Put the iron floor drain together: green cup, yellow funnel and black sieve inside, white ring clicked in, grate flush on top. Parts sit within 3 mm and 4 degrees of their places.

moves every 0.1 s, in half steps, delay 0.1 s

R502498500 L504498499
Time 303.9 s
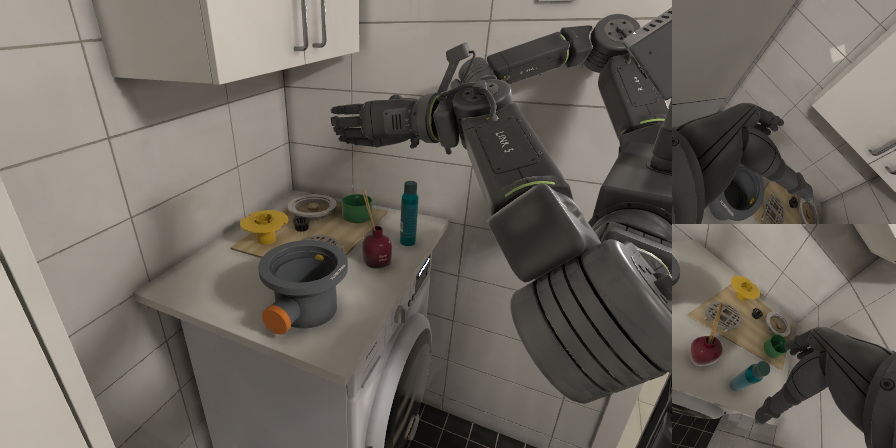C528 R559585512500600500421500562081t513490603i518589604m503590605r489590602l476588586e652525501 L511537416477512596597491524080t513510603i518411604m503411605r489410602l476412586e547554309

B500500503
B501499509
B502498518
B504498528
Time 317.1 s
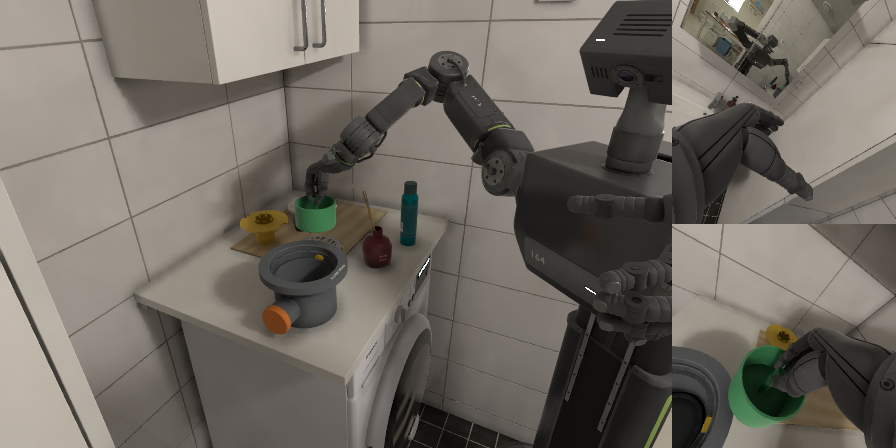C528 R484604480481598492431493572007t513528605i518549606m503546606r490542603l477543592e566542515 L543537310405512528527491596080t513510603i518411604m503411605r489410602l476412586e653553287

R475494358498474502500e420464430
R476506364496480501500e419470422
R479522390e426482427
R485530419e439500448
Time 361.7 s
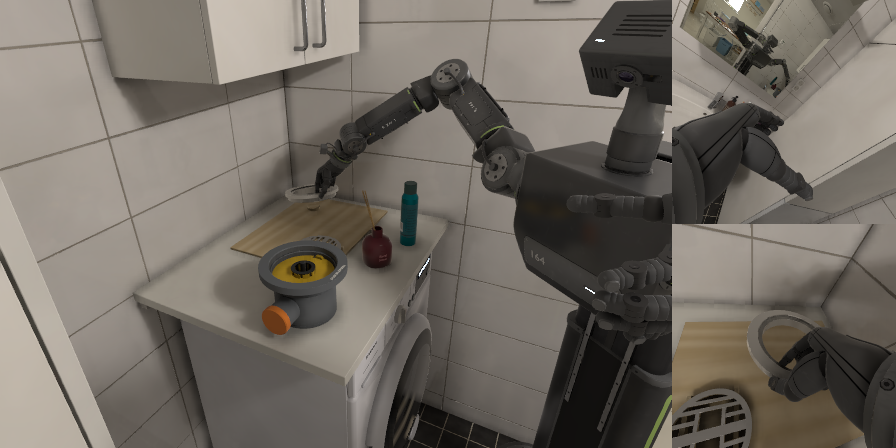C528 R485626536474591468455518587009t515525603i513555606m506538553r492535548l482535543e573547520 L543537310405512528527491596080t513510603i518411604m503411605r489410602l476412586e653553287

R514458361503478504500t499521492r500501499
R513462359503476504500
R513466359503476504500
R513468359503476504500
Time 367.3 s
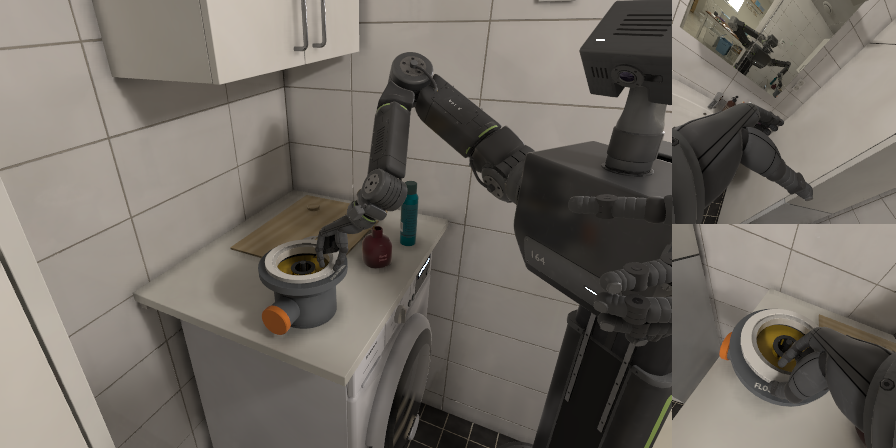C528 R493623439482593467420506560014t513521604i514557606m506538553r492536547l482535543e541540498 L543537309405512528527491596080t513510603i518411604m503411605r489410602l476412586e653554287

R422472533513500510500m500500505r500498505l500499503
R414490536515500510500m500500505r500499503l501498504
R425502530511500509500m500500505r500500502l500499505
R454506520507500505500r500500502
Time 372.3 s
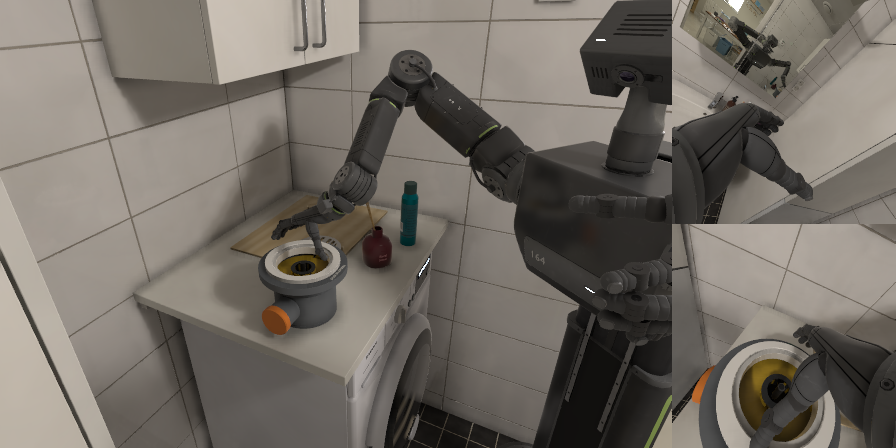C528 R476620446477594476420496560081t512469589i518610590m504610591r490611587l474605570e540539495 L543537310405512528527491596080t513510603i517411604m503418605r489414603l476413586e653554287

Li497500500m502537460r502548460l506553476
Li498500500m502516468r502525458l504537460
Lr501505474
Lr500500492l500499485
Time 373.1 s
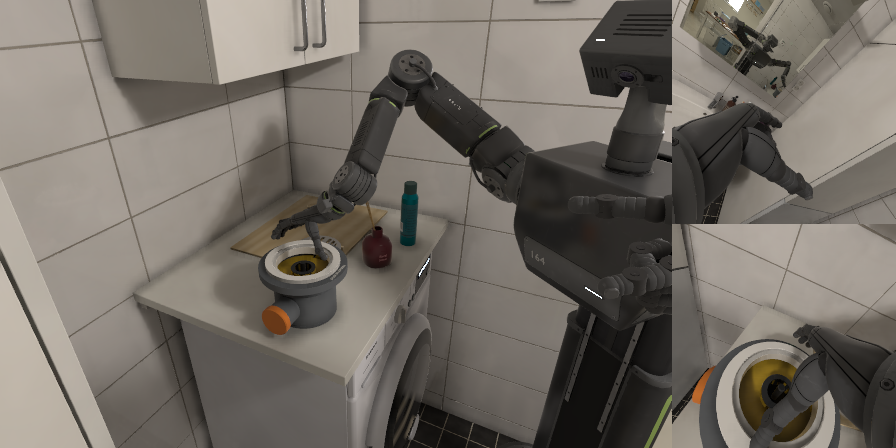C528 R476619446477594476420496560081t512469589i518610590m504610591r490611587l474605570e540539495 L543537309405512528527491596057t513508604i513414605m505463563r492466556l482467551e653554287

R518412485498500498500e542454496 Lt500487500i500512500
R527394476e548452498 Lt500488500i500513500
R534386471497500496500e543468508 Lt500488500i500513500
R540388468497500496500e542476511 Lt500487500i500512500
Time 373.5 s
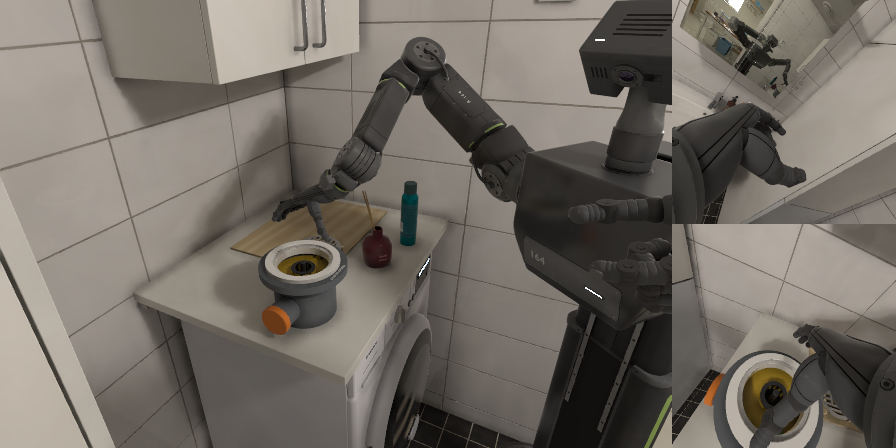C528 R479605443477594475420497561081t512469589i518610590m504610591r490611587l474605570e547533496 L543537310405512528527491596033t513492604i513430605m505463563r492466555l482467551e653554287

R544390468496500497500e541474507 Lt500489500
R547400472e543472502 Lt500492500
R546414480 Lt500498500i500504500
R537438487 Lt500501500i499500500
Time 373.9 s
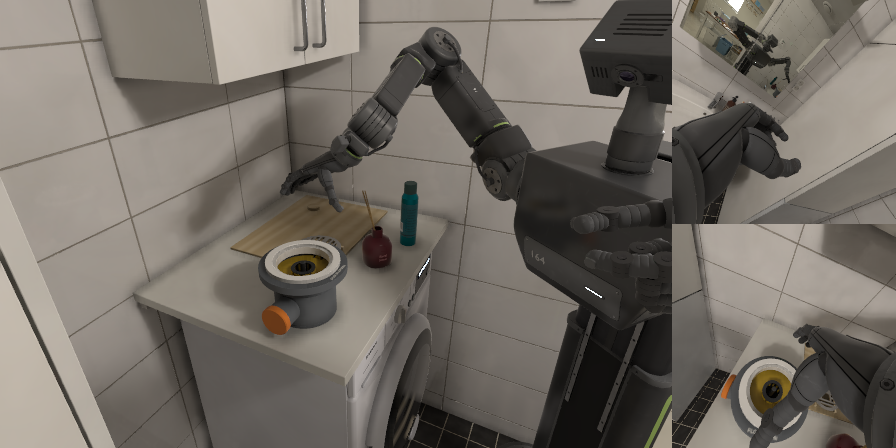C528 R486587438478594473421499561081t512469589i518610590m504610591r490611587l474605570e554528497 L543537309405512528527491596016t513480605i513440605m505463563r492466555l482467551e653554287

R522464495 Lt501490497i501512497m500500498r500500499l501500499
R508486499500500498500 Lt500498500i500501500m500501500r500499500
R502496502 Lt500490498i501510498m500500499r500500499
Lt499503501i499496501m500500501r500500501
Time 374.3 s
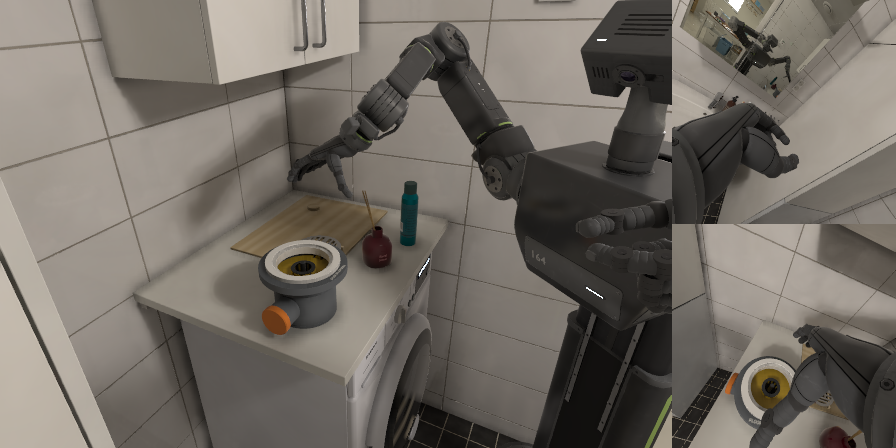C528 R489581436479594473421500561081t512469589i518610590m504610591r490611587l474605570e558526497 L543537309405512528527491596009t513476604i513446604m505463562r492466555l482467550e653554287

hold
Lt500505501
hold
L504498501
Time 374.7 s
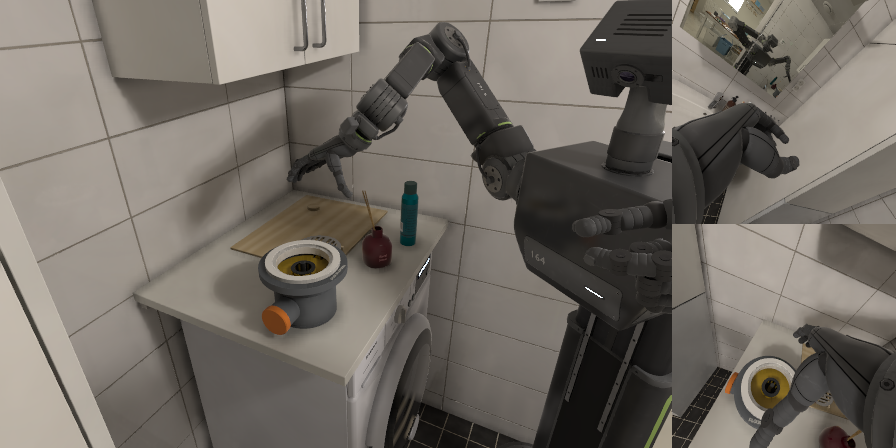C528 R489581436479594473421500561081t512469589i518610590m504610591r490611587l474605570e558526497 L543537309405512528527491596012t513478604i513443605m505463563r492466556l482467550e653554287

L504498503
hold
L504498503
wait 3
B500500498
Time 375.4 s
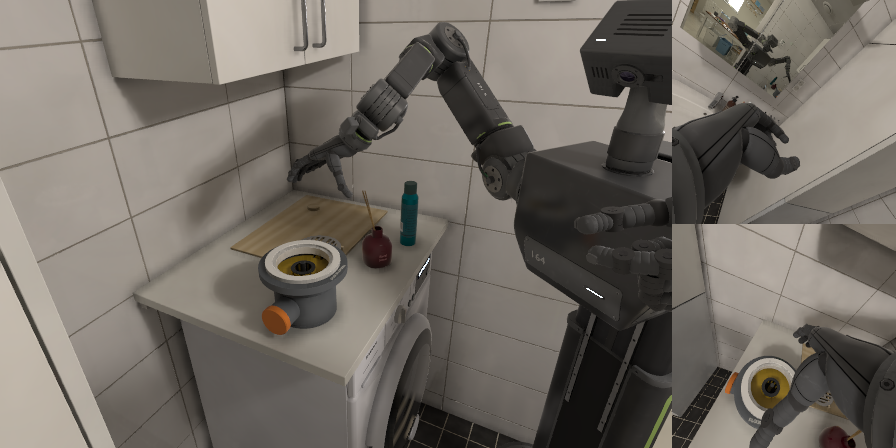C528 R489581436479594473421500561081t512469589i518610590m504610591r490611587l474605570e558526497 L543537310405512528527491596013t513479604i513443605m505463563r492466556l482467550e654554287

B502501491
B505502481
B508503470
B510504460
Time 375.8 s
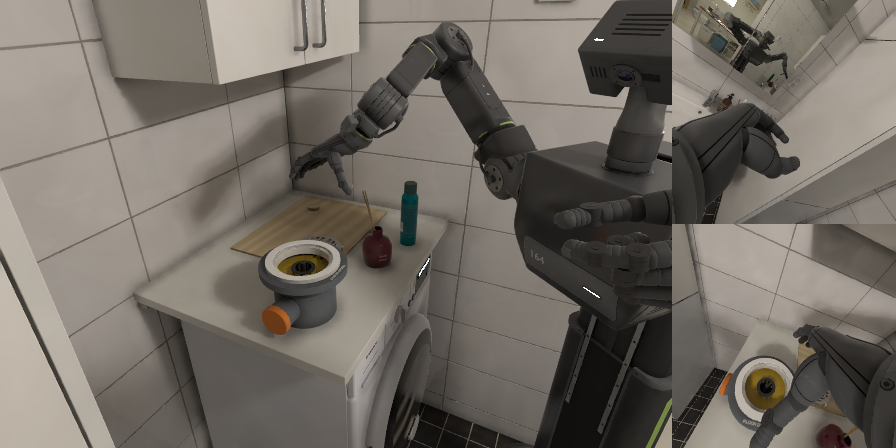C528 R490581441478594474423500564081t512469589i518610590m504610591r490611587l474605570e559526498 L539537312406512532531491595013t513479604i513443605m505463563r492466556l482467550e649554285

B512506450
B514506442
B516506436
B517507430
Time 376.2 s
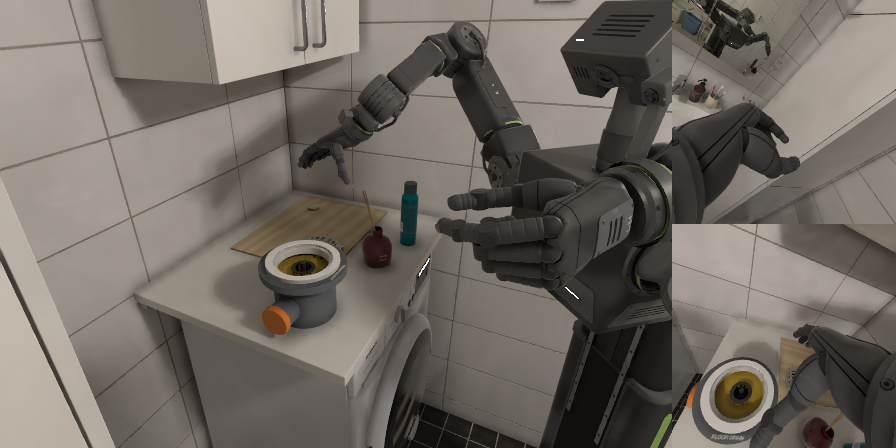C528 R492581458474594478434500575081t512469589i518610590m504610591r490611587l474605570e569526503 L519537323412512546546491589013t513479604i513443605m505463563r492466556l482467550e627554279

B518508426
B519508423
B520507422
B519507421
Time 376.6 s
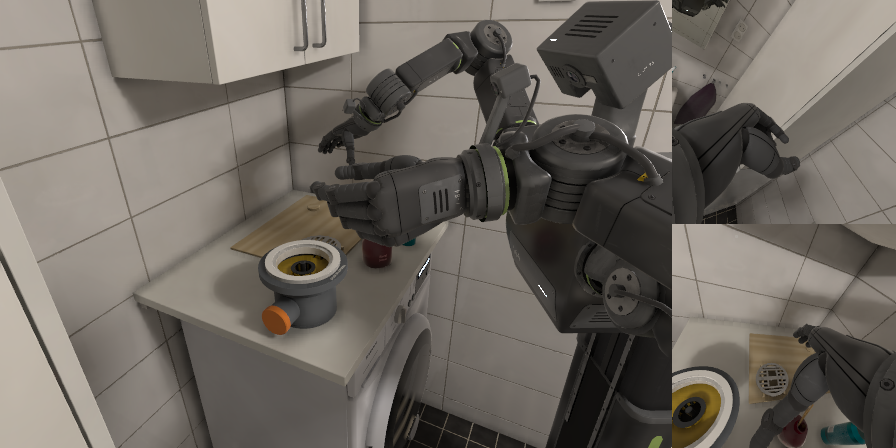C528 R499581481470594484453500588081t512469589i518610590m504610591r490611587l474605570e585526507 L496537343425512565565491576013t513479604i513443605m505463563r492466556l482467550e591554276

B519507423
B518507427
B517507432
B515507438
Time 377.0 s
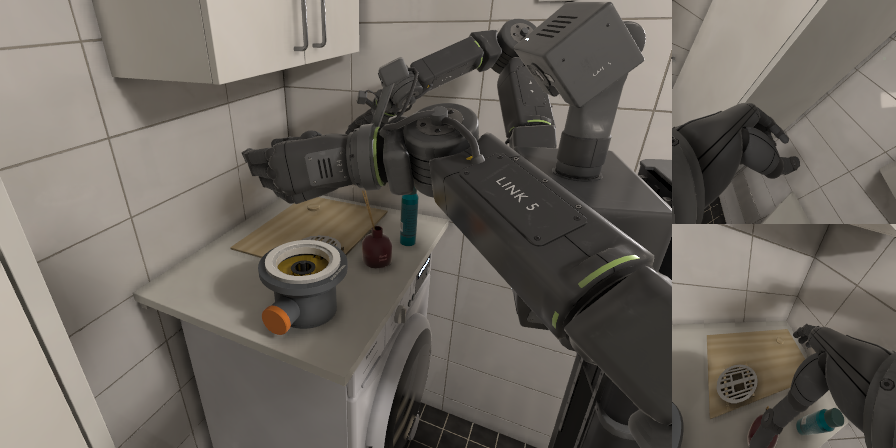C528 R512581502467594491474500597081t512469589i518610590m504610591r490611587l474605570e602526508 L477537369442512581580491559013t513479604i513443605m505463563r492466556l482467550e554554282

B513506445
B511504453
B509504463
B507503473
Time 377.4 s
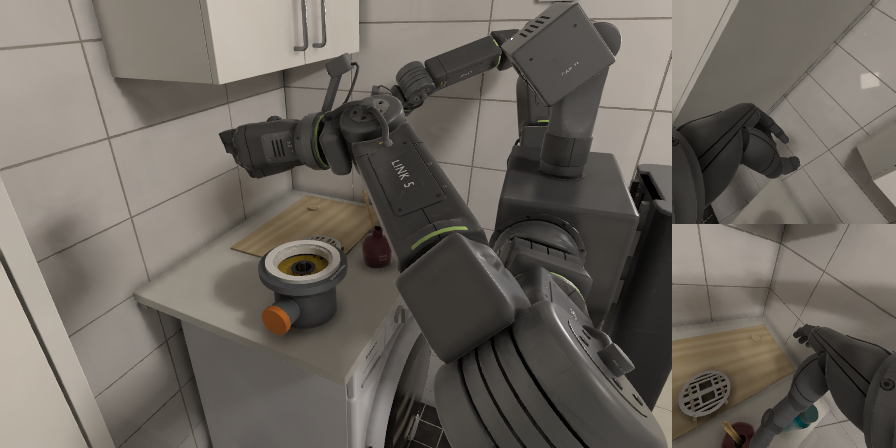C528 R524581515466594497490500600081t512469589i518610590m504610591r490611587l474605570e614526506 L468537389456512589589491546013t513479604i513443605m505463563r492466556l482467550e529554292

B504502484
hold
hold
hold
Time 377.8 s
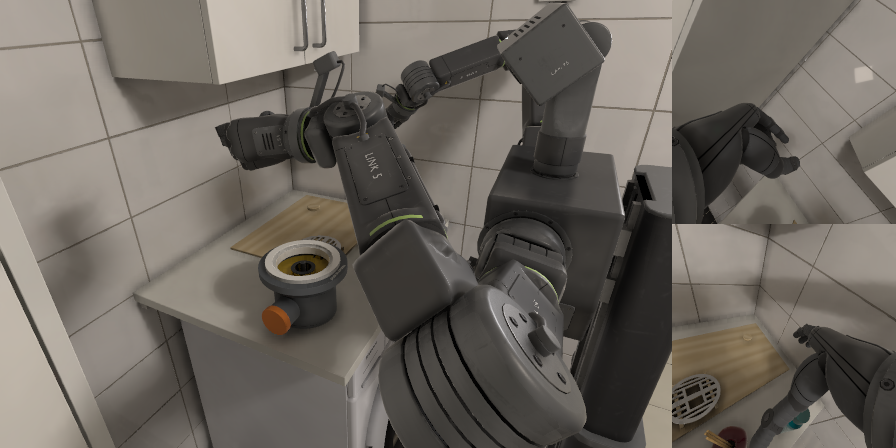C528 R527581518466594498494500600081t512469589i518610590m504610591r490611587l474605570e618526505 L466537394459512590590491542013t513479604i513443605m505463563r492466556l482467550e521554295

hold
hold
hold
hold
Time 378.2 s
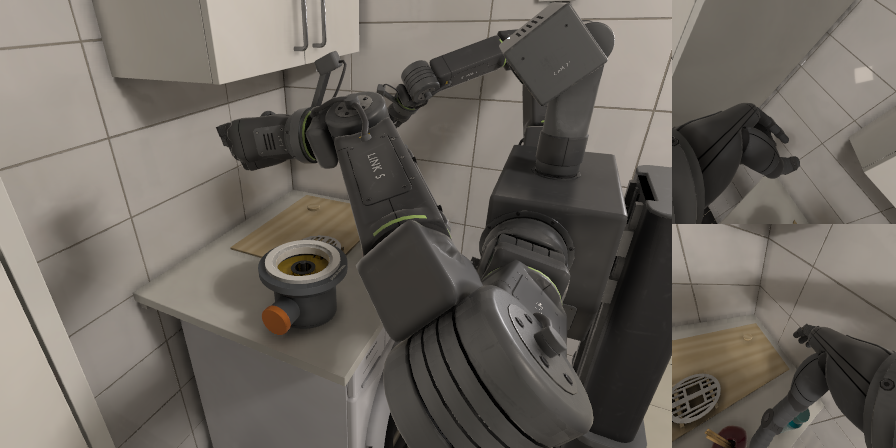C528 R527581518466594498494500600081t512469589i518610590m504610591r490611587l474605570e618526505 L466537394459512590590491542013t513479604i513443605m505463563r492466556l482467550e521554295

hold
hold
L502500498
L493502491502498498500
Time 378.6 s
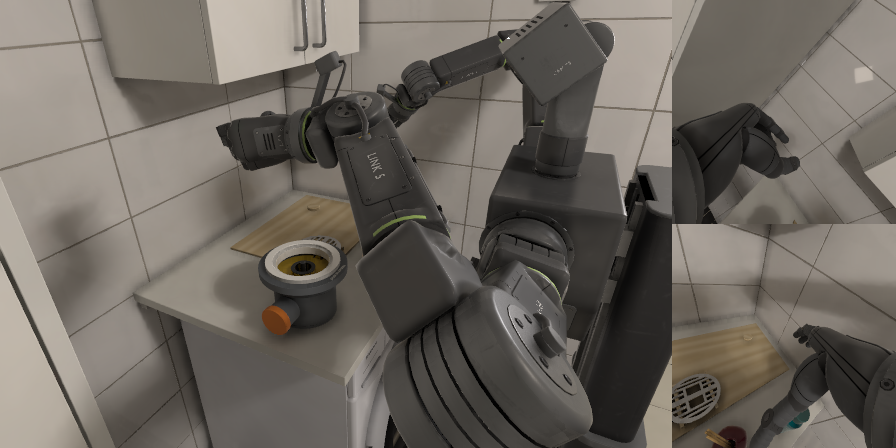C528 R527581517466594498494500600081t512469589i518610590m504610591r490611587l474605570e618526505 L467537394459512590590491542013t513479604i513443605m505463563r492466556l482467550e521554295

L477510479505498495500
L459520465507496491500e492542489
L439534452510496485500e488562487
L424552446513496480500e482582488
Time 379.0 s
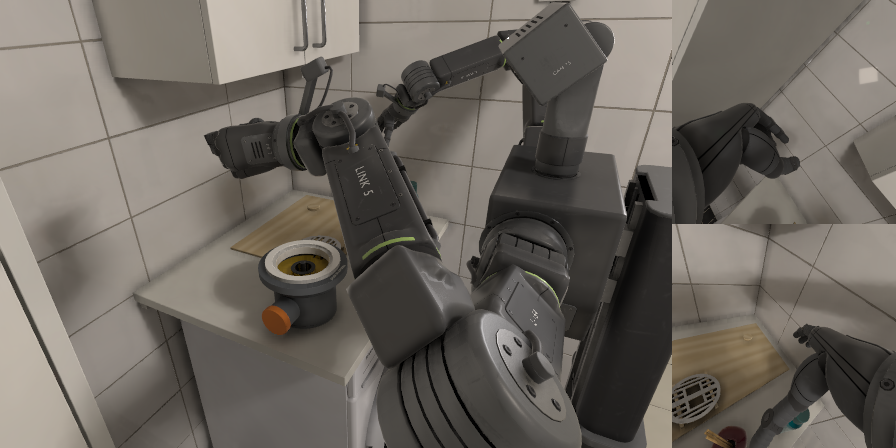C528 R527581518466594498494500600081t512469589i518610590m504610591r490611587l474605570e618526505 L462539390458511590589487543013t513479604i513443605m505463563r492466556l482467550e520558294

L410574449515498476500e471604494
L402600465514502472500e463614507
L400628489514508468500e451630523
L405652527513516464500e440636546
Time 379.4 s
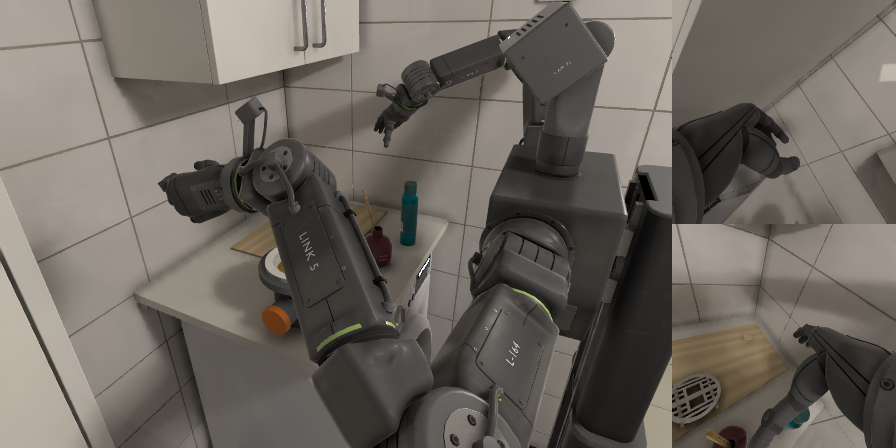C528 R527581517466594498494500600081t512469589i518610590m504610591r490611587l474605570e618526505 L446552383460510591586470541013t513479604i513443605m505463563r492466556l482467550e516574293

L415666576511526464500e426638577
L433666634507536465500e413626606
L459660693502544467500e402606640
L493642747492554473500e398576669
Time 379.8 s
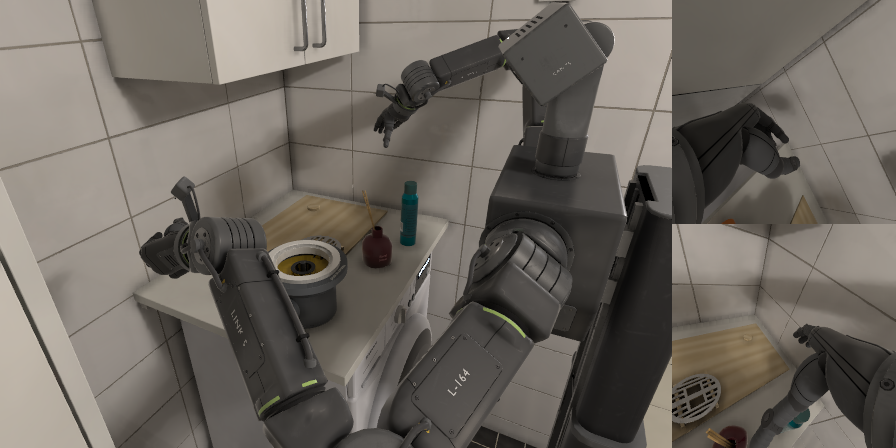C528 R527581517466594498494500600081t512469589i518610590m504610591r490611587l474605570e618526505 L433576392474510596583452527013t513479604i513443605m505463563r492466556l482467550e505597304

L535618788481562482500e399540693
L578594808471568494500e407502712
L614572808461570509500e424466718
L637556786453570524500e445432719
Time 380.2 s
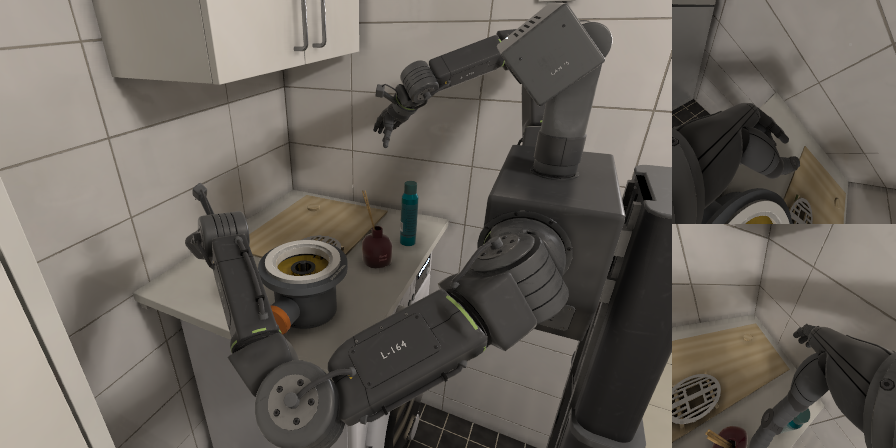C528 R527581518466594498494500600081t512469589i518610590m504610591r490611587l474605570e618526505 L439600443514521597582443500013t513479604i513443605m505463563r492466556l482467550e488606334

L647546751449566539500e468408712
L639538709446560550500e494394693
L621532665445550558500e515390674
L594522627448542563500e531388653
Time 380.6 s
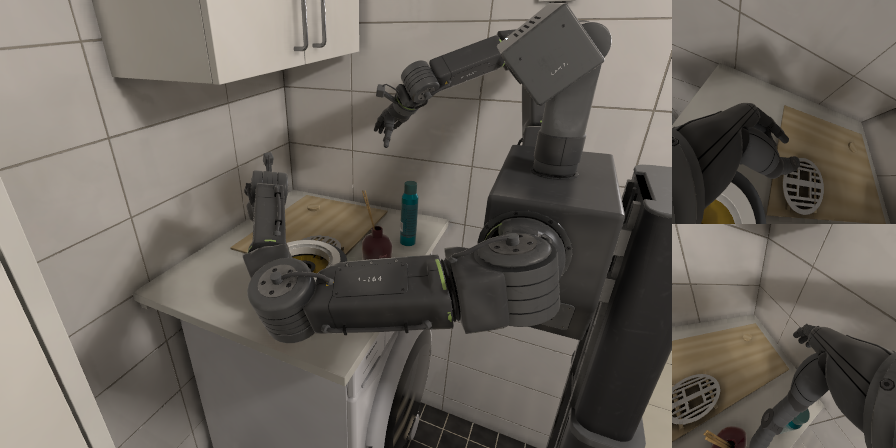C528 R527581518466594498494500600081t512469589i518610590m504610591r490611587l474605570e618526505 L463610484540552575589459482013t513479604i513443605m505463563r492466556l482467550e481594369

L567512594452534563500e544394633
L543500567460526560500e549404606
L524492547467520555500e548424584
L512488531474514546500e543442565
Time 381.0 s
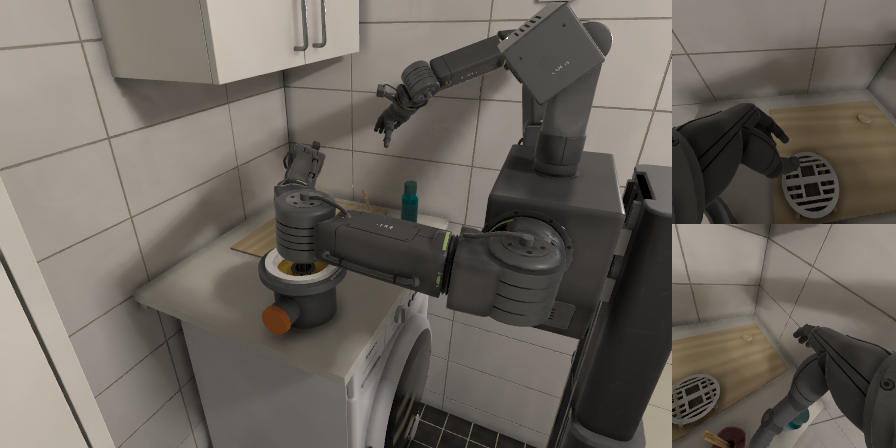C528 R527581518466594498494500600081t512469589i518610590m504610591r490611587l474605570e618526505 L474613500528582550594485471013t513479604i513443605m505463563r492466556l482467550e487576393

L505488520482510533500e534458544
L503490510490506519500e520480528
L500494502495502511500e510494515
L500496498499500504500
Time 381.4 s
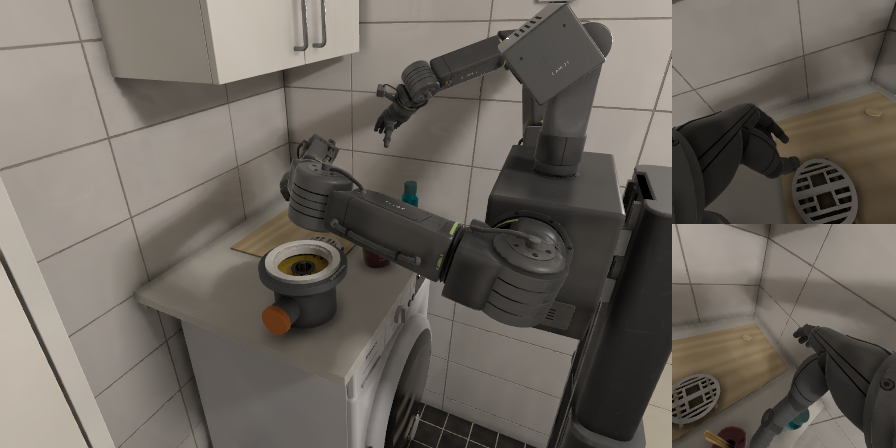C528 R527581518466594498494500600081t512469589i518610590m504610591r490611587l474605570e618526505 L474612504515590540594499466013t513479604i513443605m505463563r492466556l482467550e493568401

hold
L502498498
hold
L504500497
L508516499
L512538502e499538510
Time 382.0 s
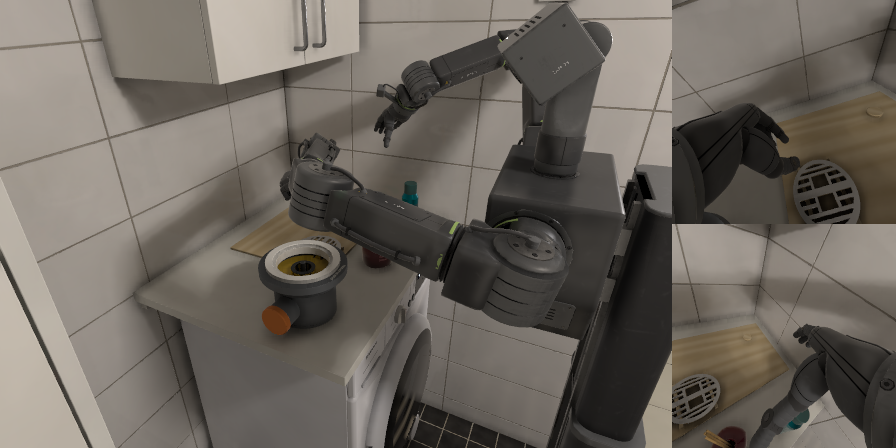C528 R527581518466594498494500600081t512469589i518610590m504610591r490611587l474605570e618526505 L474612504514591540594500466013t513479604i513443605m505463563r492466556l482467550e493568402

L521566509e502568514
Re494502501 L528588514e507596519
L532604516e515612520
L532610514e521606519
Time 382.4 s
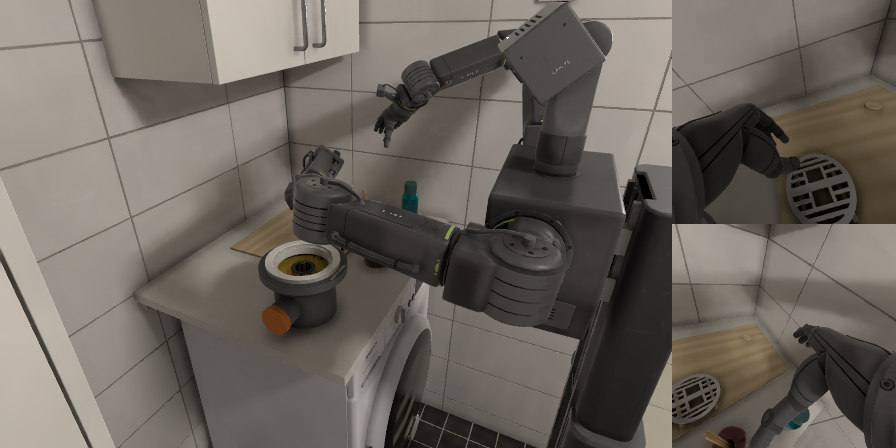C528 R527581518466594498494500600081t512469589i518610590m504610591r490611587l474605570e618526505 L477621505514591539594500466013t513479604i513443605m505463563r492466556l482467550e493577403

L532612512e525586521
L528610510e529576520
L519594508e528568516
L512576502e526560511
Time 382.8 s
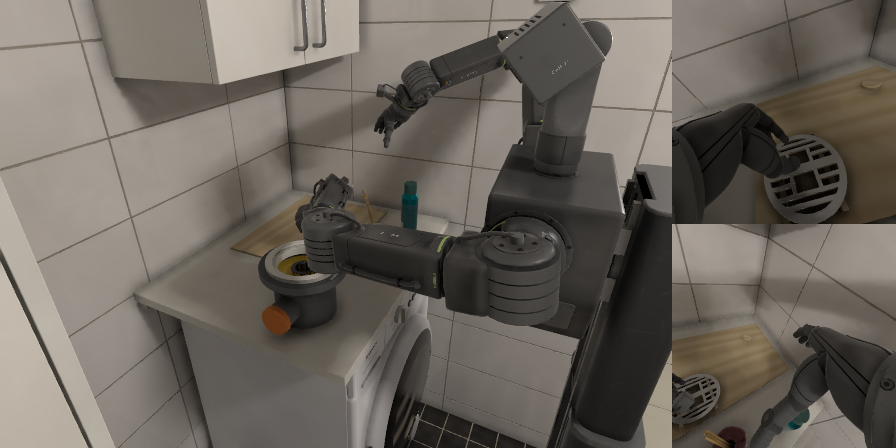C528 R527581518466594498494500600081t512469589i518610590m504610591r490611587l474605570e618526505 L482640508514591540594500466013t513479604i513443605m505463563r492466556l482467550e497593407

L508548499e517538506
L504524497
hold
hold
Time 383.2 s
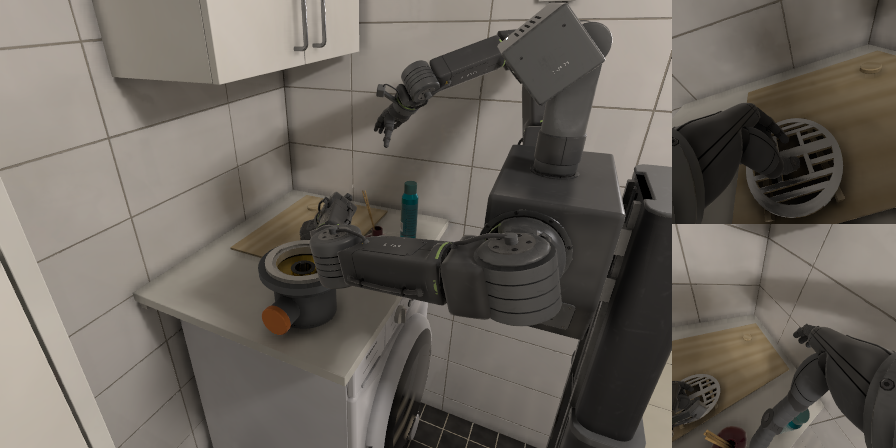C528 R527581518466594498494500600081t512469589i518610590m504610591r490611587l474605570e618526505 L483650509514591540594500466013t513479604i513443605m505463563r492466556l482467550e500600408

hold
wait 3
L497496496
hold
hold
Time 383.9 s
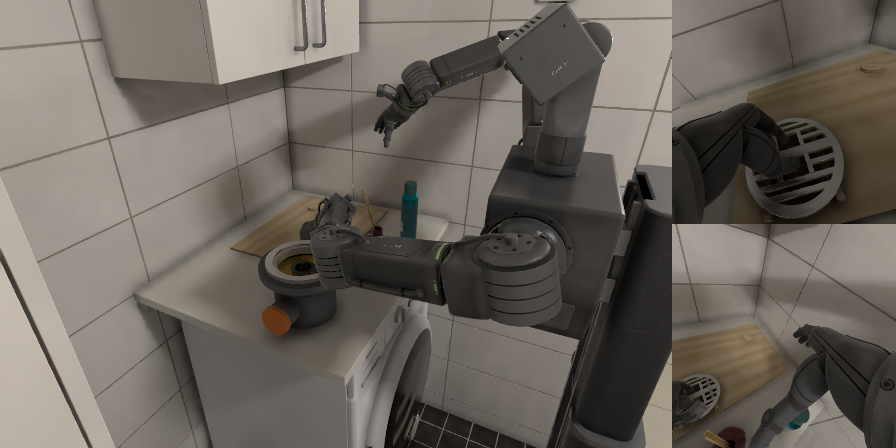C528 R527581518466594498494500600081t512469589i518610590m504610591r490611587l474605570e618526505 L483651509514591540594500466013t513479604i513443605m505463563r492466556l482467550e500600408

L501498496
L501498496
hold
Lt500498500
L502506498t500495500i500503500
L502516498t500495500
L502518498t500496500i500504500
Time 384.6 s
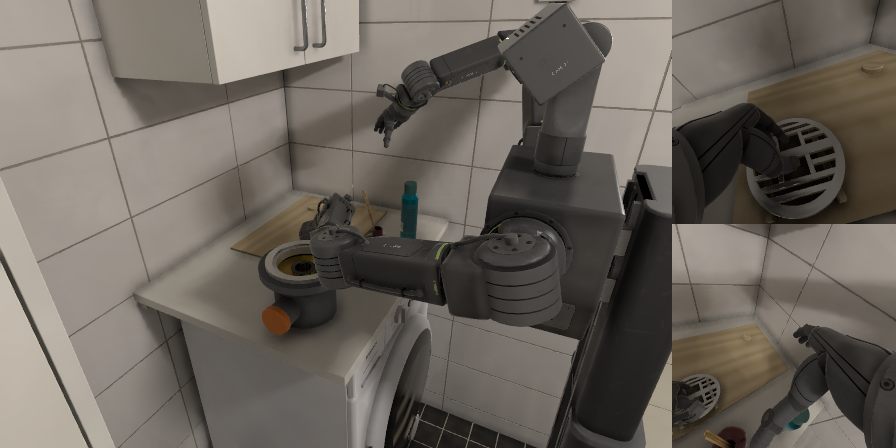C528 R527581518466594498494500600081t512469589i518610590m504610591r490611587l474605570e618526505 L483651509514591540594500466011t513477604i513443605m505463563r492466556l482467550e500600408

Lt500496500i500504500
Lt500496500
Lt500498500i501504500
Lt500498499i500502499
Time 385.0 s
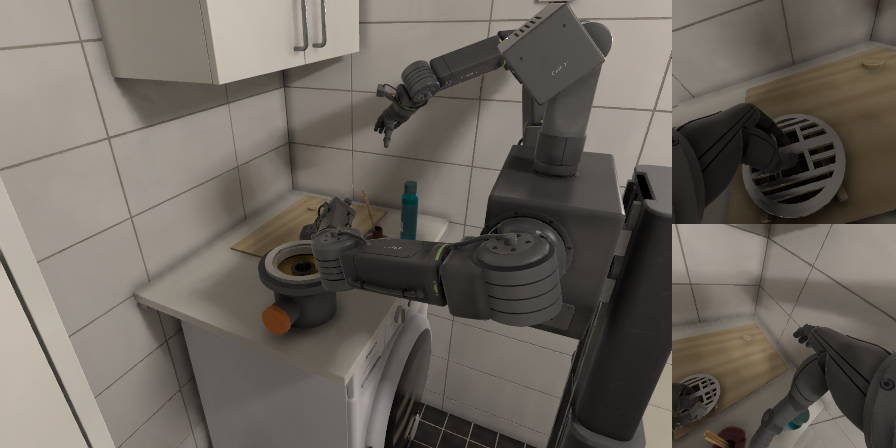C528 R527581518466594498494500600081t512469589i518610590m504610591r490611587l474605570e618526505 L483653509514591540594500466004t513472605i513448605m505463563r492466556l482467550e500602408

Lt502484494i503516494m500500498r500500498l500500499
L502498498t503471486i505527486m500500497l500500498
Lt505465481i507532481r500500497
Lt504467481m500500497l501500498
Lt504472483m500500497r500500498l501500498
Lr500500498
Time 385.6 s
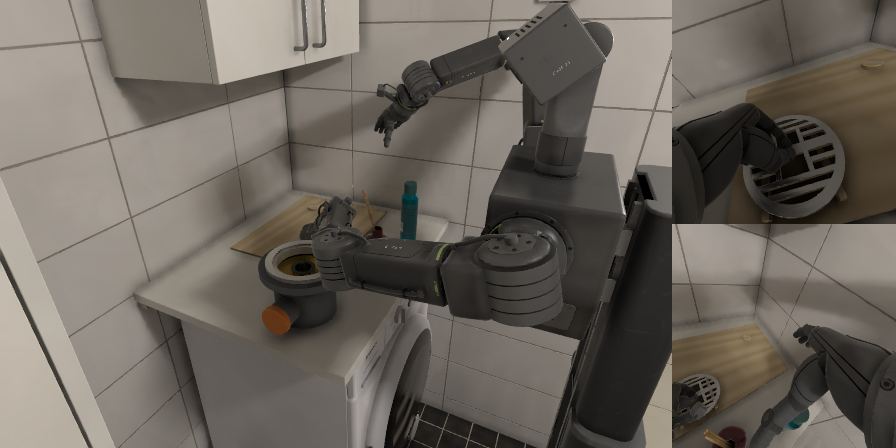C528 R528581518466594498494500600081t512469589i518610590m504610591r490611587l474605570e618526505 L483653509514591540594500466000t513466603i514453604m506463559r492466553l483467547e500601408

Lm500500497r500500498l500500498
Lr500500498l500500498
hold
Lm500500498r500500498l500499498
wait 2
L501488496m500499498r500499499l500499499
L501468496
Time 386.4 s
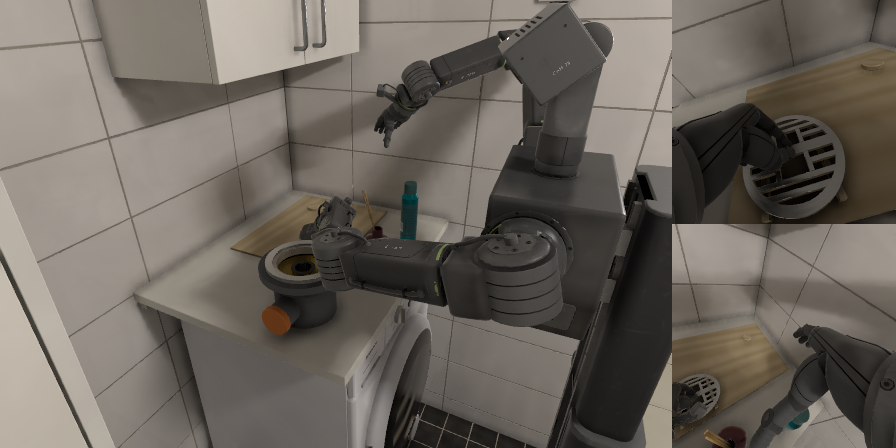C528 R527581518466594498494500600081t512469589i518610590m504610591r490611587l474605570e618526505 L483653509514591540594500466000t514466603i514453604m506463554r492467549l482466544e500601408

L501440496t503474485i505525485r500499499
L501414494t504473484i506527483
L500386488500502500500t504472483i506528482r499499499e476444489
L500370482500504500500e472430484
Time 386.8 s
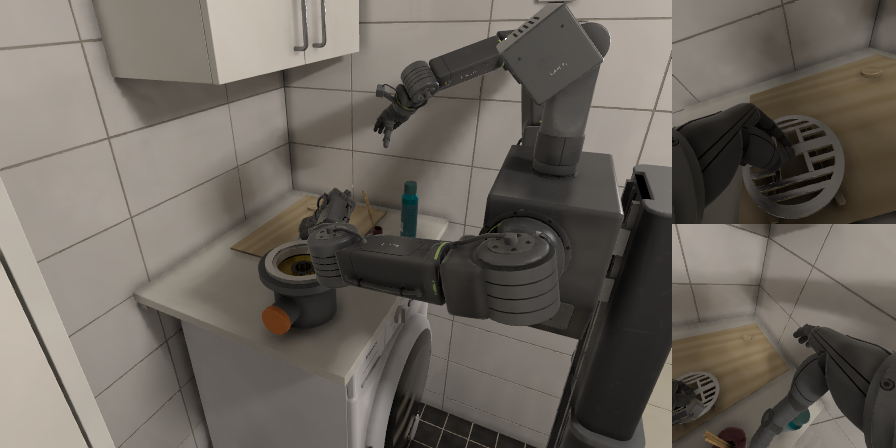C528 R527581518466594498494500600081t512469589i518610590m504610591r490611587l474605570e618526505 L483645509514591540594500466000t513466603i514453604m506462553r492466548l482465543e498598407

L498362470500508500500e466430474
L497364460500510500500e465434464
L494372438500510500500e458442445
L493386418500510500500e452444426
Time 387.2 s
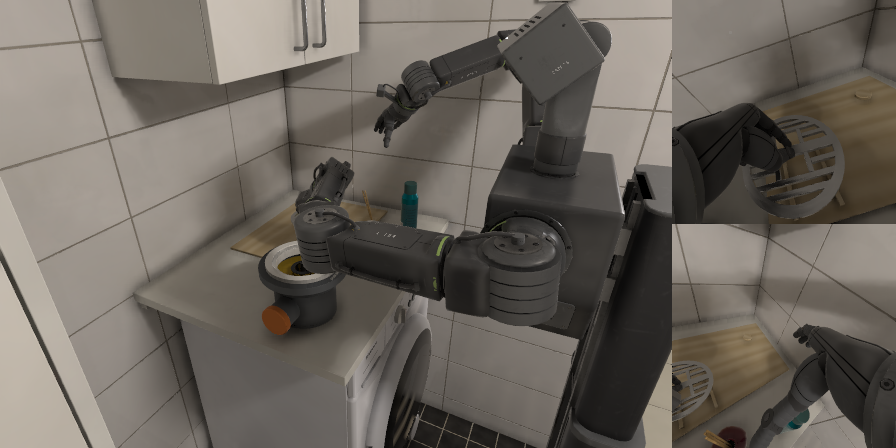C528 R527581518466594498494500600081t512469589i518610590m504610591r490611587l474605570e618526505 L483624505515591539593500463000t513466603i514453604m506462553r491465547l482465543e493587402

L492416392500510498500
L491448374500512498500
L490486364500512498500
L489512360500512500500e464516364
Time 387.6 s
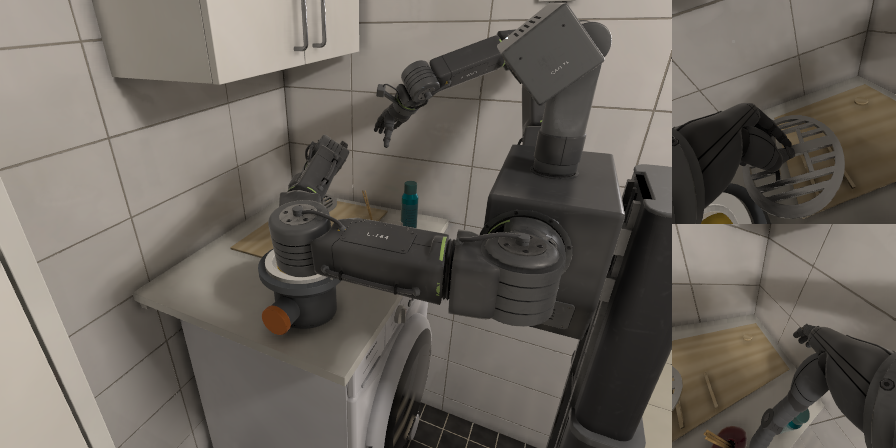C528 R527581518466594498494500600081t512469589i518610590m504610591r490611587l474605570e618526505 L481609490518591538591500458000t513466603i514453604m506462553r491465547l482465543e484580387

L490534362500510500500e475524362
Re496502503 L490544364500508500500e486526363
L493546374498506498500e495524372
Re496506501 L495544386498506498500
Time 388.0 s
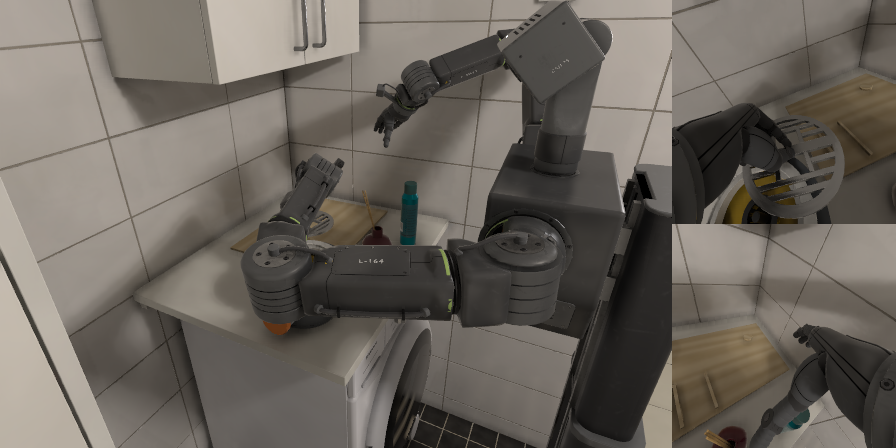C528 R527581518466594498494500600081t512469589i518610590m504610591r490611587l474605570e618525505 L479613467520590538588501453000t513466603i514453604m506462553r491465547l482465543e479584364

L495532406
L496520428
L498512456
L499504478
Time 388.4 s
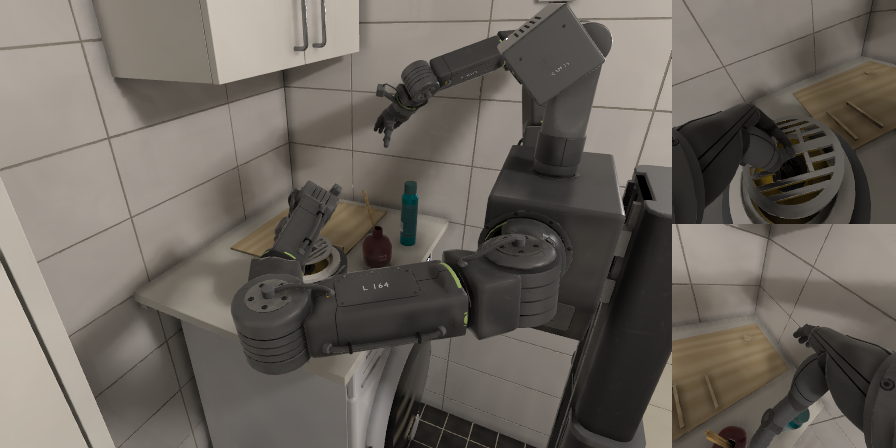C528 R527581518466594498494500600081t512469589i518610590m504610591r490611587l474605570e618526505 L478619451521590537587500451000t513466603i514453604m506462553r491465547l482465543e480586347

L501500492
hold
hold
hold
